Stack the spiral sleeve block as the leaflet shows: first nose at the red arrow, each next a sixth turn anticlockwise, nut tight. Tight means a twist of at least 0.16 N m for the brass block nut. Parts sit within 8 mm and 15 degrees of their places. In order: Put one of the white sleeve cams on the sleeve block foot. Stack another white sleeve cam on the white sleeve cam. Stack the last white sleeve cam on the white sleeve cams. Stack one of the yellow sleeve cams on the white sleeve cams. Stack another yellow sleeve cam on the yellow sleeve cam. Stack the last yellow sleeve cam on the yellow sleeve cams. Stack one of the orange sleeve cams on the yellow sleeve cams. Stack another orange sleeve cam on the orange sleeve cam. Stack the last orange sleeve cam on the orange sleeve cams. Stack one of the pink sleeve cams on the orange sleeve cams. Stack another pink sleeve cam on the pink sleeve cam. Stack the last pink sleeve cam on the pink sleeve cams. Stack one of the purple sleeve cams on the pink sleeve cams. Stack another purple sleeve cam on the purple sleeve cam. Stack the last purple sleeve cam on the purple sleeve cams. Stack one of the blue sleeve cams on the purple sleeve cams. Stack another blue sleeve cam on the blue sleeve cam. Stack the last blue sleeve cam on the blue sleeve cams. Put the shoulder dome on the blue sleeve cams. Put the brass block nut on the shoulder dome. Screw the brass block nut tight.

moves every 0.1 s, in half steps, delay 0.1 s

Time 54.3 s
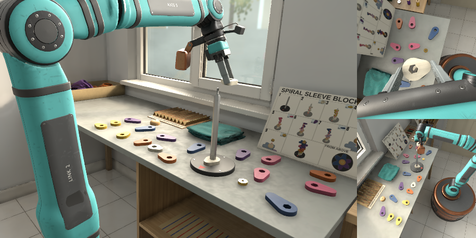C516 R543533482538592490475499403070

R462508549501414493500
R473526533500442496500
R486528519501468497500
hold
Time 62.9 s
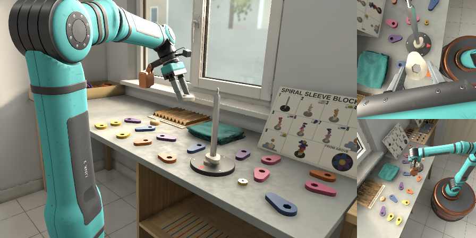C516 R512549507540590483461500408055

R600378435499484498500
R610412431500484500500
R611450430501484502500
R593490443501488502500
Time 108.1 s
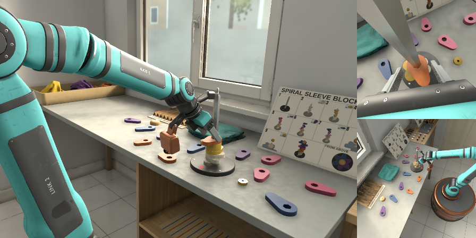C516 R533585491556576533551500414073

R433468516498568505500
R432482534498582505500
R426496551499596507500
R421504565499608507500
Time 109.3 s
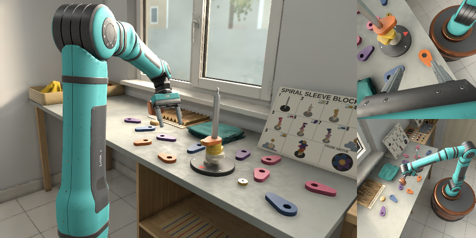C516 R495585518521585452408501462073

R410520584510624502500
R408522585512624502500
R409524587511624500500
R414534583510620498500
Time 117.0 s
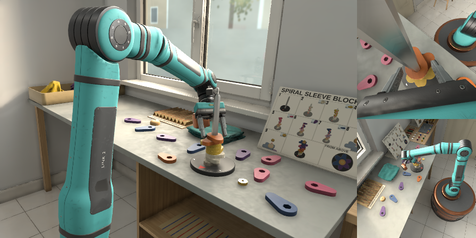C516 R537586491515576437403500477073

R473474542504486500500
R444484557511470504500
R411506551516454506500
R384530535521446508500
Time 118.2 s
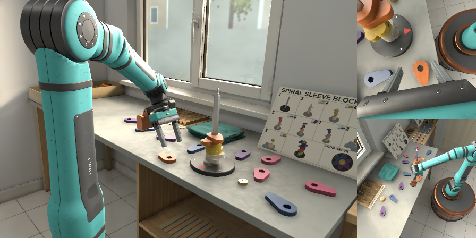C516 R497601501532590471433500426073

hold
hold
hold
hold
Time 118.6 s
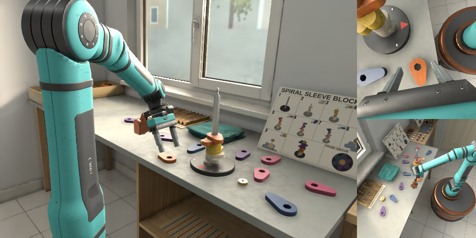C516 R496604501532590471433500426073

R499518498501498502500
R499536498
R499550498
R499552498500498500500
R499540498
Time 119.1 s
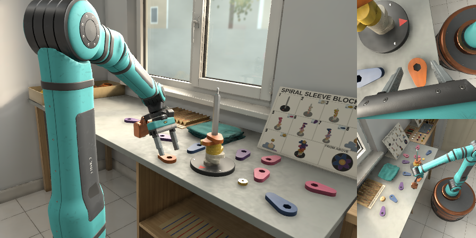C516 R496610501531591471434499425073

R499526498502498499476
hold
R501504497
hold
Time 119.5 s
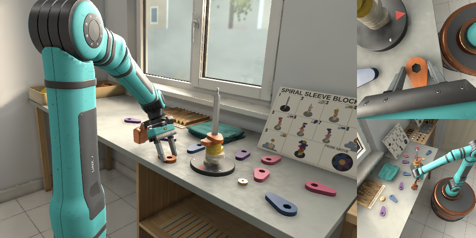C516 R496614501532591472434500425055

R501500497
R501486497
R501466497500502500500
R506432498500512500500
R510400498500528500500
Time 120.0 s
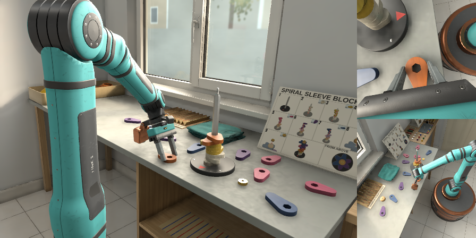C516 R496612501532591472434500425055

R521374498503556501500
R532360497503580501500
R540356496503600503500
R544358496503610503500
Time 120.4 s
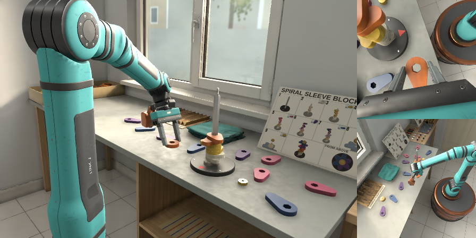C516 R499595501523591467418500443055

R546360495503614501500
R547362497503616501500
R547364497502616499500
R547366497504616498500
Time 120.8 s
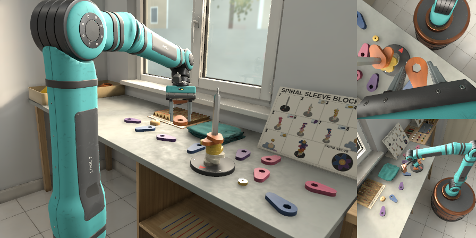C516 R507570501496592462401500510055

R547368497504616498500
R549370496504616498500
R550374496501618497500
R555380491499618498500
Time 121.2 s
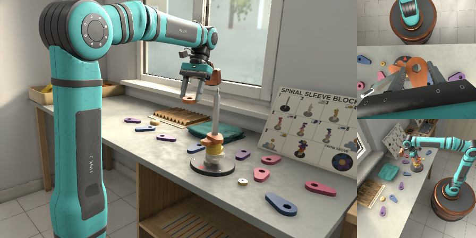C516 R514549501475593474427499568055

R564396481498616501500
R574418470498614505500
R581448461499608509500
R579476457498598512500
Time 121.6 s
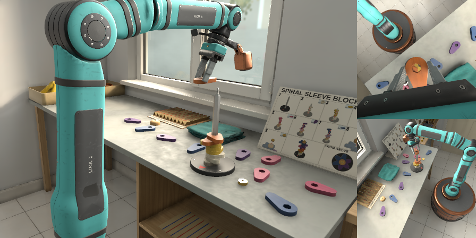C516 R523535499465593492476500597055

R563506464500574511500
R542526475501548508500
R520526487502526504500
hold
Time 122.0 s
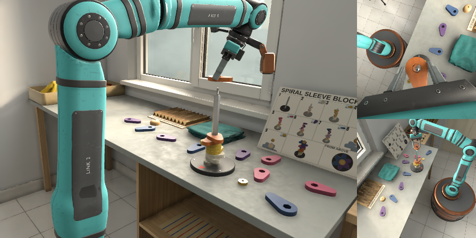C516 R535533493459591510522500598055

R501504497
hold
hold
hold
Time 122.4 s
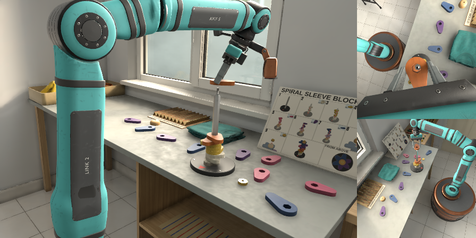C516 R536536492459591512527499596055

R499522498500498500500
R499544498500496500500
R499558498
R499556498
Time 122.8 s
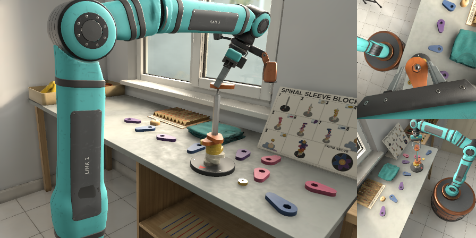C516 R536540492459590511526500597055

R499548498
R497544499500500500500
R497556499501500506500
R497576499504500515500
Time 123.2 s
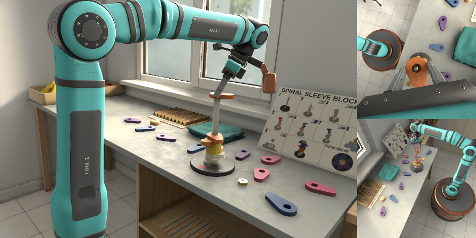C516 R536548492459590511526500597055

R497608499508500534500
R497632499513500545500
R499638498511500541500
R499626498508500529500
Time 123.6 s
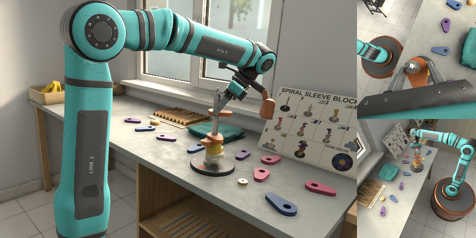C516 R536569492441579516525500597055

R499594498
R497564499501500502500
R497536499
hold
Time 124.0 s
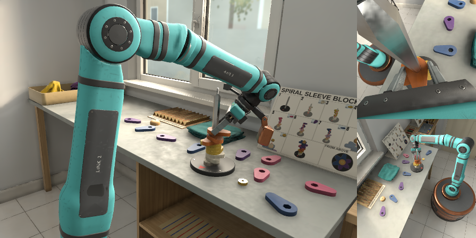C516 R536581492436575517525500597055

hold
R500502500499500498500
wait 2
R499502498499500498518
hold
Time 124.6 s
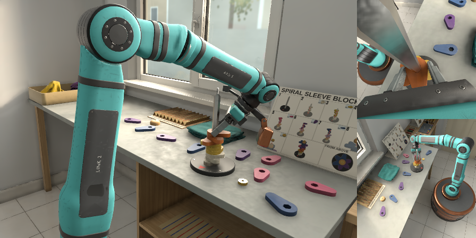C516 R536582492437575517525500597055

hold
hold
R508488499
R524474496501502497500
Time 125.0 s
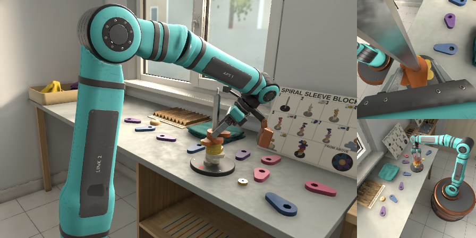C516 R536583492437576516525500597073

R556466498500510496500
R593468503499522492500
R624486514495536489500
R646512524493548483500
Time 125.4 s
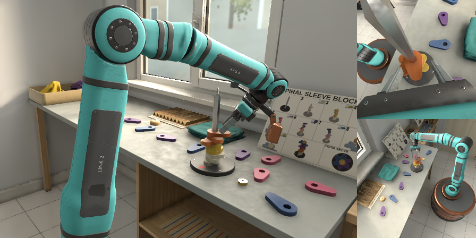C516 R546578492440578520532500595073

R652536535490556482534
R651552542489560481500
R650562549488562481500
R648568550486564482500
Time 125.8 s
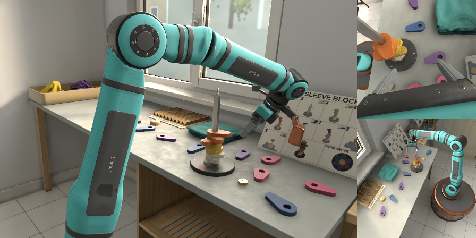C516 R573585499458585533562500578107

R639572549487562484500
R623576543487556486500
R593574534489542490500
R557568521493526494500
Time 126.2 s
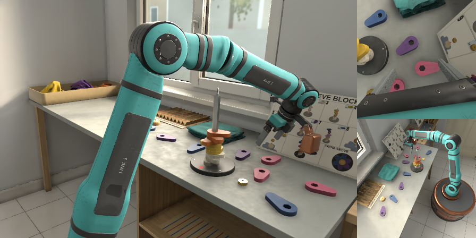C516 R594597505475590536583500556107

R524552511
R506530504
R500512500
hold
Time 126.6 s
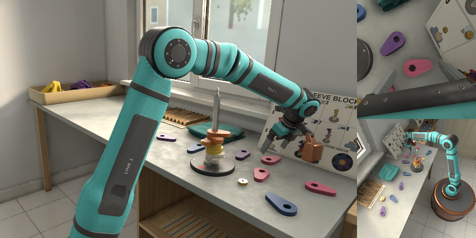C516 R597604507478590536586500551107

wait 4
R496496502
hold
hold
hold
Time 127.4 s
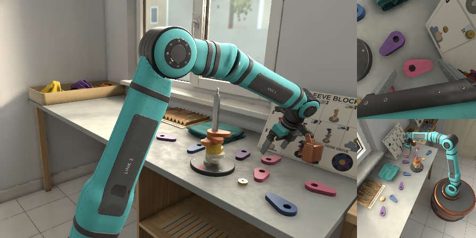C516 R597604507478591536586500551107

hold
R498518501
R498536501
R498550501
R497550499
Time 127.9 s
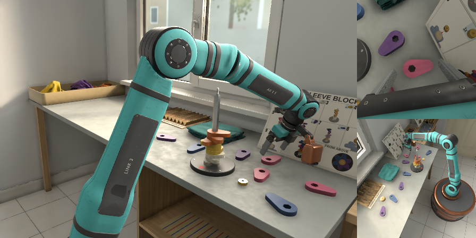C516 R597606507478591536586500551107

R497538499
R497526499499500498479
hold
hold
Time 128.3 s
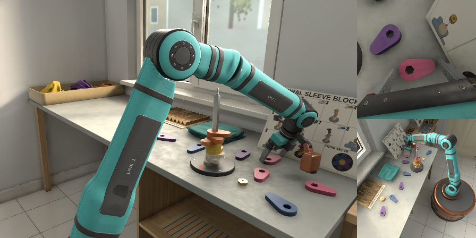C516 R597614507478591536586500551093

hold
R498500501
R498488501
R496468500500500500504
R488434498500498500500
R474402496
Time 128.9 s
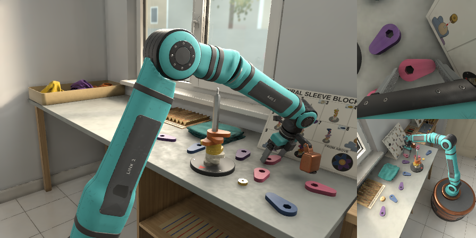C516 R597612507478591536586500551093

R456376493500494500500
R437362490500492500500
R425356489500490500500
R416356488501490502500
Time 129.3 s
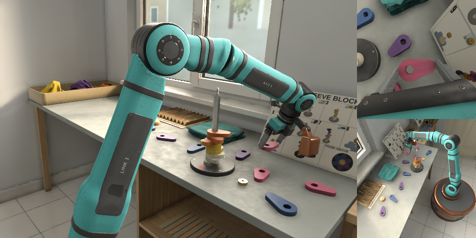C516 R592596506478591536585500553093

R414356487503488501500
R412356488503488501500
R411356486501488502500
R411356486501488502500
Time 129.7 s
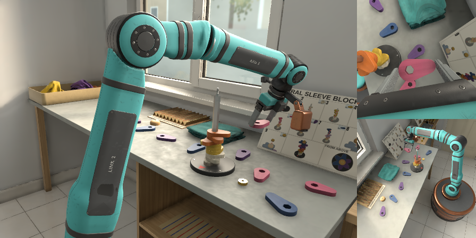C516 R577570504475590535581500559093

R411358486500488500500
R409360487500488500500
R401362484500488500500
R395374480501488502500
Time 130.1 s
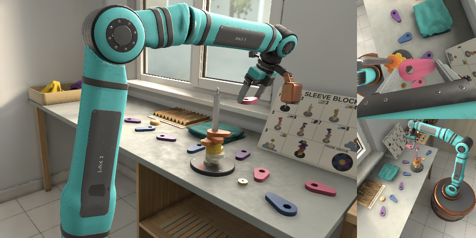C516 R563548502473591533577500564093

R386404473501488502500
R384442469500488500500
R405484471
R434512478499494498500
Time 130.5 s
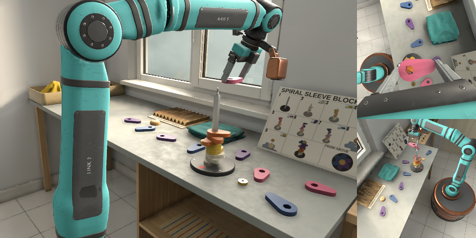C516 R545533498471590531573500568093

R464520487
hold
hold
hold
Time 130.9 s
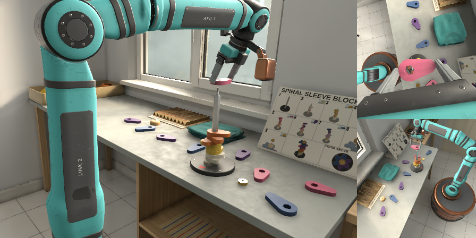C516 R539536496471591531572499570093

hold
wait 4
R499520498
R499544498
R497558499
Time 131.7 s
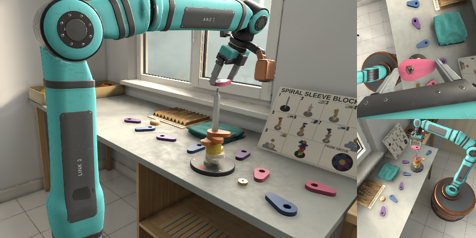C516 R539537496471591530572499570093

R497556499
R497548499
R499542498501500502500
R499552498505500507500
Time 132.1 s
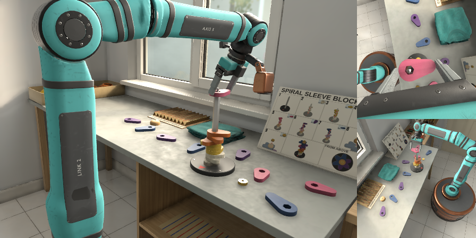C516 R539547496471591531572500570093

R497568499512500512500
R497596499522500521500
R497618499530500529500
R499624498531500530500
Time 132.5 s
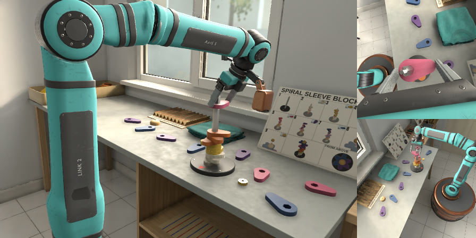C516 R539561496462584539571500570093

R499614498526500526500
R499584498514500513500
R497558499503500501500
R497530499496500495500
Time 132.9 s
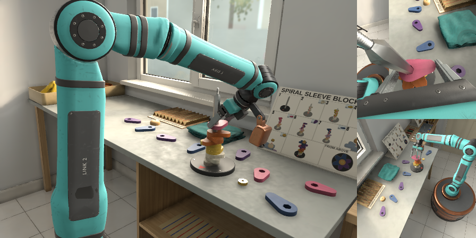C516 R539576496453574548571500570093

hold
hold
R499502498
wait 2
R499502498499500498517
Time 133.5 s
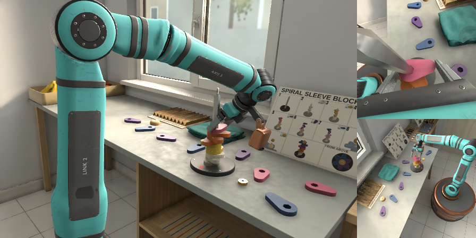C516 R539579496454576547571500570093

R497502499
R497500499
hold
R505488491500498500500
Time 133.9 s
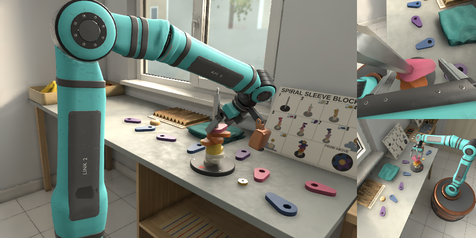C516 R539579496455576546571500570110

R517472479500494500500
R538466466498474496500
R560470457495444493500
R574490455493416490500
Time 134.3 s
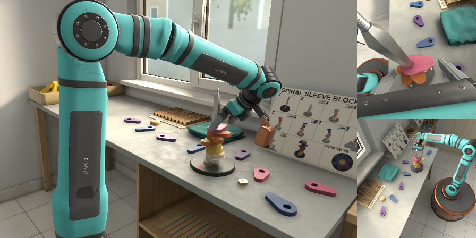C516 R543575492452577543566499575110

R582512458493398488500
R579530461494388487462
R575542466496384485500
R573550468500382485500
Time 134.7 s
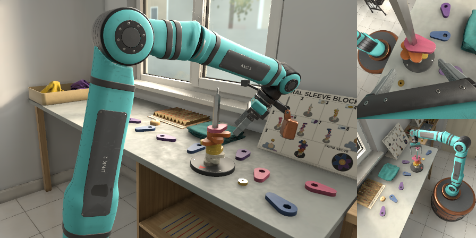C516 R557579485444582506509499600085

R572554471502382484500
R572556471504382485500
R573558473506382484500
R571564474509388485500
